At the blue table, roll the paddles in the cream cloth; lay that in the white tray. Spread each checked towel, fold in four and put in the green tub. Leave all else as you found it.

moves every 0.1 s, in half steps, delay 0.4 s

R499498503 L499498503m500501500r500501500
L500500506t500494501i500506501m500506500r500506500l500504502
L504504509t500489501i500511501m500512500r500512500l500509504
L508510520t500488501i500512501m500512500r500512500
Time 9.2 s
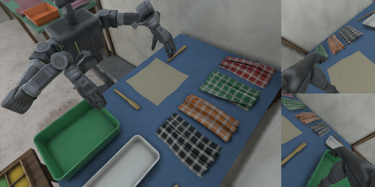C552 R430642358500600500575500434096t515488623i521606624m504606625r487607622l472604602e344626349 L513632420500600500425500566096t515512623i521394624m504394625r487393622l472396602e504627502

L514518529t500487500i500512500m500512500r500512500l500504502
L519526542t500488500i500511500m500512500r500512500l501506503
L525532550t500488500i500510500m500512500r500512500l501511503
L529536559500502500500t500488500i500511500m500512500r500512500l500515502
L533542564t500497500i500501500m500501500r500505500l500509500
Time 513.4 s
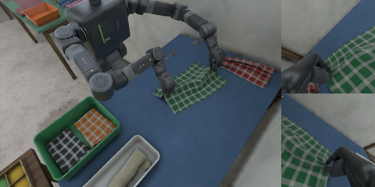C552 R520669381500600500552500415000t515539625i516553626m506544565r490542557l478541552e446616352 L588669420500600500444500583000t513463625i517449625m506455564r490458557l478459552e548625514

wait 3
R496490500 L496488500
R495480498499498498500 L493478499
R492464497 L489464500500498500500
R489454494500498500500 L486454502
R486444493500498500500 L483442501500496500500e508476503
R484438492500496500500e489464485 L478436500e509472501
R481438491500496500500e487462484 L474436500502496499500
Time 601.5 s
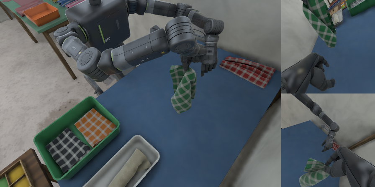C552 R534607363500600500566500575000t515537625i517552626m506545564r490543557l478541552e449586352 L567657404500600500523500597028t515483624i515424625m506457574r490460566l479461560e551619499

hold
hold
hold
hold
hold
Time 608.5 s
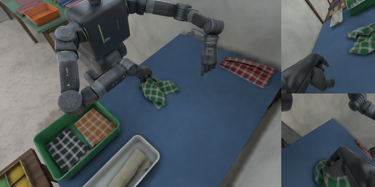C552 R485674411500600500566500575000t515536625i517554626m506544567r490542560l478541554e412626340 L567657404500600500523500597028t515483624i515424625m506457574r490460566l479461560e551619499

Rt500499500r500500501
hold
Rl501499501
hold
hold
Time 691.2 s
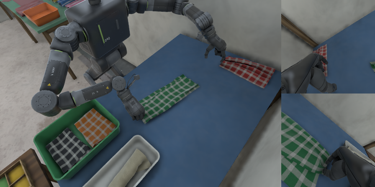C552 R478679352501600500566499425004t515531625i516557626m506543575r490540566l478539559e389620338 L589657426500600500415500552048t515496624i515411625m506456574r490459566l479461559e550616516

Rt500504499i500497499
Rt501508498i501493498m500500499r500500499
Rt501510497i501491497m500500497r500500497l501500497
R497504499
Rm500500497r500500497
R499504498m500500497r500500497l501501498
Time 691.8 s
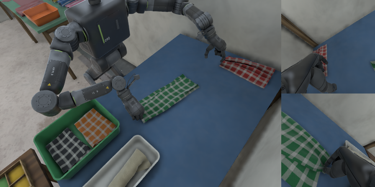C552 R478679352500600500566500425000t515535625i516552626m506543575r490540566l478539559e389620338 L589657427500600500415500552048t515496624i515411625m506456574r490459566l479461559e550616516

R500504496m500500497l501501498
Rm500500497r500500497l500501498
R500504496m500500497l500500498
R500504496m500500497r500501498l500501498
R502504495r500501498
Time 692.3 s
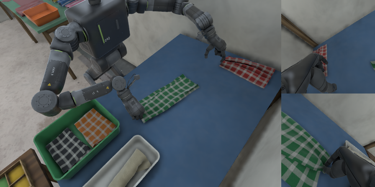C552 R478679352500600500566500425000t515535625i517551626m506544569r490540562l479540555e389620338 L589657427500600500415500552048t515496624i515411625m506456574r490459566l479461559e550616516

R502504495m500501498l500501499
R502504495r500501499
R500504496
R500504496r500501499
R500504496r500501499
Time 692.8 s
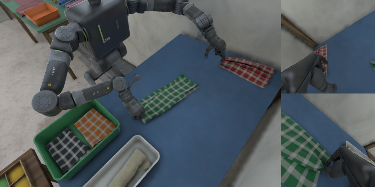C552 R479679351500600500566500425000t515535625i517551626m506544565r490541558l478541553e390620338 L589657427500600500415500552048t515496624i515411625m506456574r490459566l479461559e550616516

R501504493
R501504493
R502504495
R500504496
R500504496
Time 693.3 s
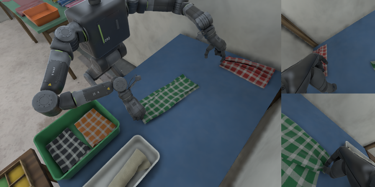C552 R480679350500600500566500425000t515535625i517551626m506545564r490542557l478541552e390620338 L589657427500600500415500552048t515496624i515411625m506456574r490459566l479461559e550616516

R500504496
R500504496
hold
hold
R499504498
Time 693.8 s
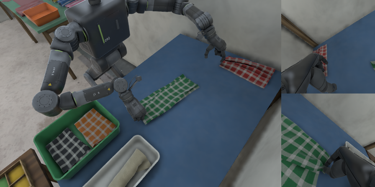C552 R480679349500600500566500425000t515535625i517551626m506545564r490542557l478541552e391620338 L589657427500600500415500552048t515496624i515411625m506456574r490459566l479461559e550616516

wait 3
R499496498
R501488497
R505474496
R507466497
R506466498
R504474498
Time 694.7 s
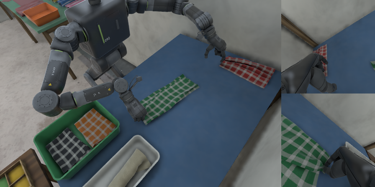C552 R481679349500600500566500425000t515536625i517551625m506545564r490542557l478541552e391620338 L589657427500600500415500552048t515496624i515411625m506456574r490459566l479461559e550617516

R502484499
hold
hold
hold
R502492499
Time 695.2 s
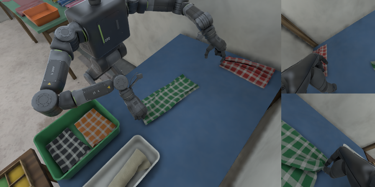C552 R482673348500600500566500425000t515536625i517551625m506545564r490542557l478541552e392618337 L589657426500600500415500552048t515496624i515411625m506456574r490459566l479461559e550616516

R506484498500502500500
R510472494
R512466493500504500500e517482495
R515460494500504500500
R513458495500506500500
R509458496500506500500
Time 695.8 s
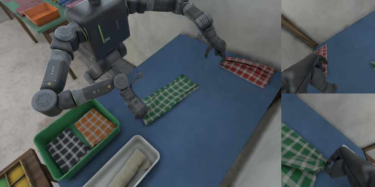C552 R483671347500600500566500425000t515536625i517551625m506545564r490542557l478541552e393617337 L589657426500600500415500552048t515496624i515411625m506456574r490459566l479461559e550616516

R507458497500508500500
R506462500500508500500
R503470501500506500500
R500482500500504500500
hold
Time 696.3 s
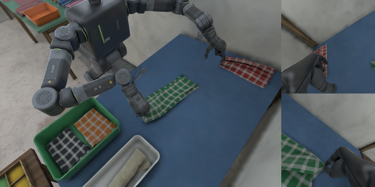C552 R487662346500600500563500422000t515536625i517551625m506545564r490542557l478541552e397613335 L589657426500600500415500552048t515496624i515411625m506456574r490459566l479461559e550616516

hold
hold
hold
hold
R490504508
